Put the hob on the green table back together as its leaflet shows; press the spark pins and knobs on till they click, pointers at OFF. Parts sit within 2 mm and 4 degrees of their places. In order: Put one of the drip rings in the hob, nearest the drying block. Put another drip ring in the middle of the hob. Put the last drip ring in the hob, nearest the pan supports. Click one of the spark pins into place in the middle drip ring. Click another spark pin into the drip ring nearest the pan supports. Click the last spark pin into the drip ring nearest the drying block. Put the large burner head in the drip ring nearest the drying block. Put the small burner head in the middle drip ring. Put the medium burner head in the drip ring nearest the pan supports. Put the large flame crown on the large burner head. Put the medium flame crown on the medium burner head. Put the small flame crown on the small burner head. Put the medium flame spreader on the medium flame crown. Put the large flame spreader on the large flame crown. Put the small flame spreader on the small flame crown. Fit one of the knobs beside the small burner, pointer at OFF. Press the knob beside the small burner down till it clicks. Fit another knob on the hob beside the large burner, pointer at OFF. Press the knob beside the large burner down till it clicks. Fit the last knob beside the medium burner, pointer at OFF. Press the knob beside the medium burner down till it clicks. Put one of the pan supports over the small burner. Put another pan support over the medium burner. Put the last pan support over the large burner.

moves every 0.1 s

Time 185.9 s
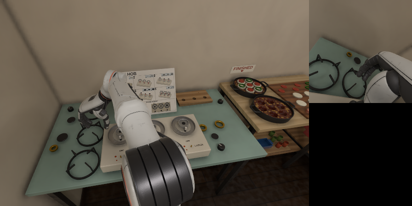C543 R431647373499600501402499521070t521521677i534612678m509612678r486557594l470556585e501564276

R556500511500510498500
R556500511499510498500
R556500510499511499500
R555500510500511499500
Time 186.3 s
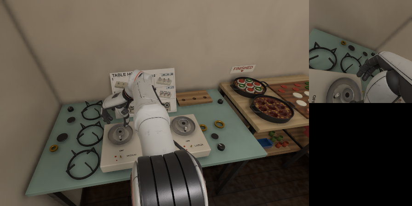C543 R455647377498600500407498536070t521521677i534612678m509612678r486557594l470556585e505563271

R555501511500511498500
R555501511500512498500
R555502511500512498500
R556502511500512498500
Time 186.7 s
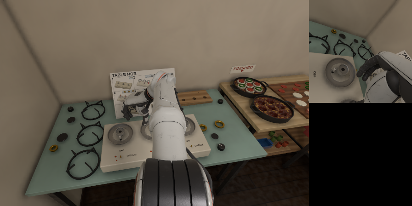C543 R479648382499600500415499552070t521521677i534612678m509612678r486557594l470556585e506563268

R555502511500512499500
R555502511500512499500
R556502511500512498500
R556502511499512498500
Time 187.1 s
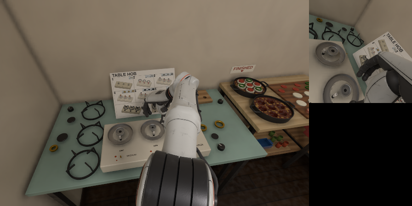C543 R503649387499600500426499567070t521521677i534612678m509612678r486557594l470556585e507563270

R555503511500512499500
R555503511500512499500
R555504511500512499500
R555503511500512498500
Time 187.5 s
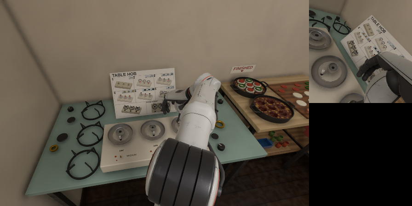C543 R527650392499600500439499579070t521521677i534612678m509612678r486557594l470556585e511563276

R555504511500512498500
R555505511500512499500
R555506511500511499500
R555506511501511498500
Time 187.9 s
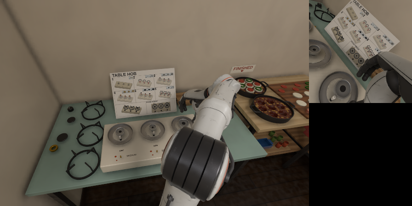C543 R551653397499600499453500588070t521521677i534612678m509612678r486557594l470556585e518565283

R555506512501511498500
R554507511500511499500
R554509511500511499500
R554511511501511498500
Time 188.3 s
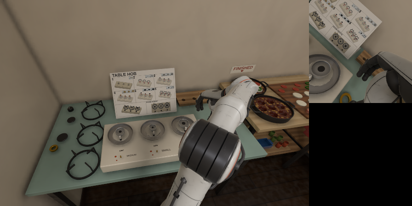C543 R574656401499600499468500595070t521521677i534612678m509612678r486557594l470556585e527569291

R553514511501510498500
R551516510501509499500
R549521510501509499500
R543525509501509498500
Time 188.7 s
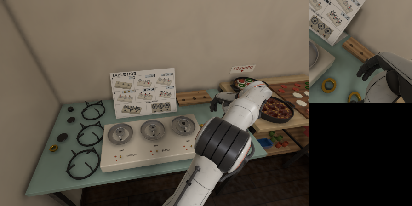C543 R596664406499600500482500598070t521521677i534612678m509612678r486557594l470556585e539576299

R533528507501507498500
R522528505501505499500
R511524503501504499500
R503517501501503498500
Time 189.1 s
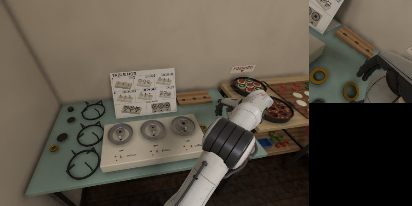C543 R605676407499600500489500599070t521521677i534612678m509612678r486557594l470556585e545582303

R499508500
R499502500500501499500
hold
hold
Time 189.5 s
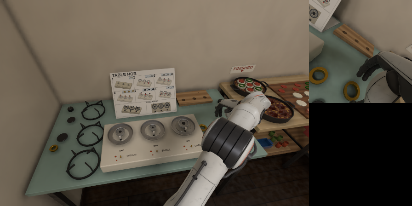C543 R605677408500600500491500600070t521521677i534612678m509612678r486557594l470556585e545582304

hold
R499499499
R498499499
hold
R498499499
hold
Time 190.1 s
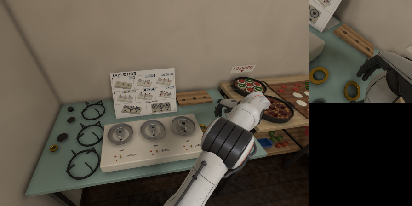C543 R604678408500600500491500600070t521521677i534612678m509612678r486557594l470556585e545582304

hold
hold
R499504500
R499509500
R499515500
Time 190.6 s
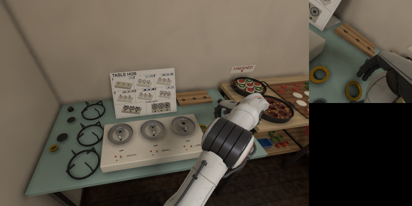C543 R604680408500600500491500600070t521521677i534612678m509612678r486557594l470556585e545582304

R500516499
R499514499
R499510499
hold
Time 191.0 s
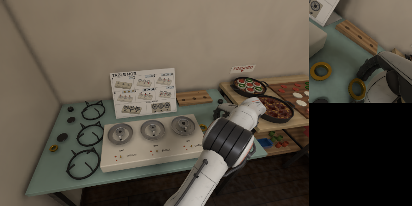C543 R604686408500600500491500600070t521521677i534612678m509612678r486557594l470556585e546584305

hold
hold
R499500499t500504500i500497500m500497500
Rt500506500i500495500m500495500
Rt500506500i500495500m500495500
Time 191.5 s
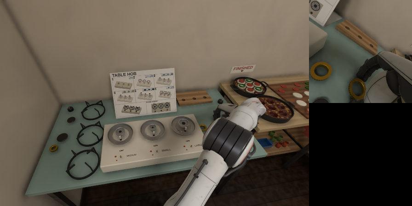C543 R604686408500600500491500600062t521525677i534609678m509608678r486557594l470556585e546584305

Rt500504500i500495500m500495500
Rt500504500i500495500m500495500
Ri500495500m500495500
Rt500499500i500494500m500495500
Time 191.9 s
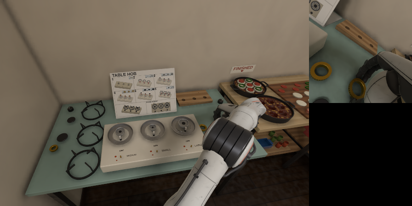C543 R604686408500600500491500600055t521527677i534604678m509603678r486557594l470556585e546584305

Ri500494500m500500499
R500501499i500494500
Ri500494500m500501500
Rt500506499i499497499m500497500r500500499l501500499
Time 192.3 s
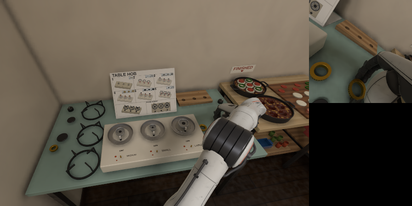C543 R604686408500600500491500600055t521525677i534600679m509603678r486557594l470556585e546584305

Rt501511498i499496498m500494499r500500496l501500496
Rt501515498i499494498m500493498
Rr500500496l501501496
Ri499493499r500500496l501501496
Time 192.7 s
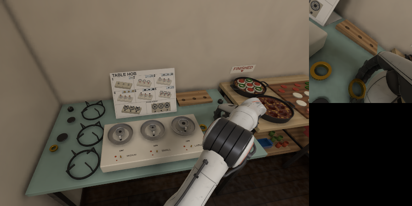C543 R604686408500600500491500600052t521528676i534601678m509601677r486557589l470556580e547584305

Rr500500496
Rr500501496l500501497
R499499499r499501496l500501497
R499493499
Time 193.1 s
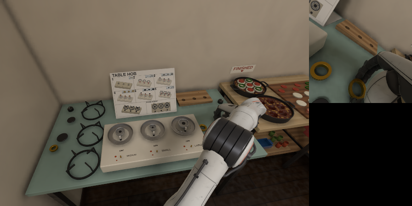C543 R604686408500600500491500600052t521528676i534601678m509601677r486558583l470558576e546584305

R499485499500501500500t501512498r499501497l500501497
R498473499500505500500
R496466499500510500500r500502498l500501498
R491460497500514500500
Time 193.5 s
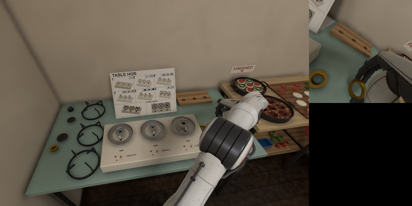C543 R603675408500600500501500600052t521528676i534600678m509601677r486559581l469559573e543580302

R486460494500516500500r500502498
R479462492500517499500
R473468490500518499500
R468476489500518499500
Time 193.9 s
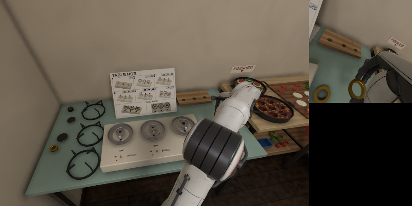C543 R594660404500600501528499596052t521528676i534600678m509601677r486560579l469559572e530571293

R465482488500518500500
R464487488499518500500
R464490488499518500500
R463493488499518500500
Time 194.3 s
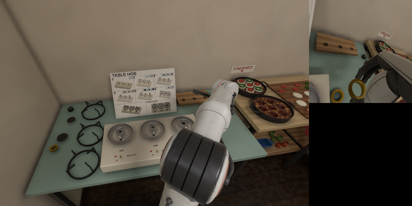C543 R579655399500600501553499585052t521528676i534600678m509601677r486560579l469559572e517565282

R463495487499517500500
R462497487498517500500
R461498486498518500500
R460498486499518500500
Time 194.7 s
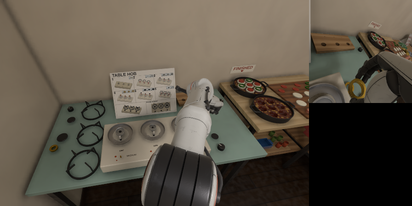C543 R562654393500600501574499567052t521528676i534600678m509601677r486560579l469559572e509563273

R460498486499517500500
R463499487499515501500
R467500489499513501500
R473501491498510501500
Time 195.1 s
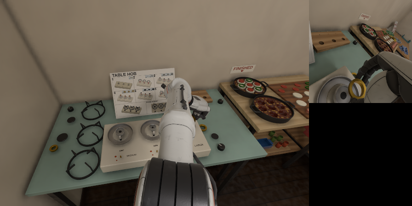C543 R547653388501600502587498549052t521527676i534600678m509601677r486560579l469559572e507563268

R480500493498506501500
R489500496498503501500
hold
hold
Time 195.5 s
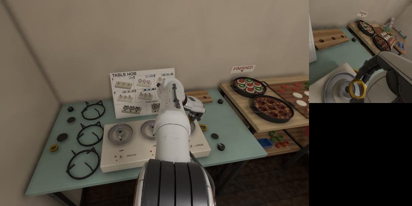C543 R543654387500600500589499545052t521527676i534600678m509601677r486560579l469559572e506563267

hold
hold
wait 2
R501500499
hold
